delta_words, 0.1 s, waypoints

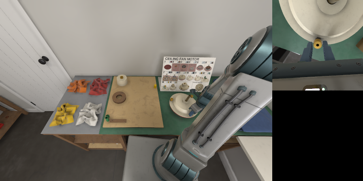R 385 624 317, 0 100 0, 88 0 48, 25. Base. Camera 717, 0 77 64, 100 0 0

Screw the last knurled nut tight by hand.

R right 1 ccw 19 B500500500
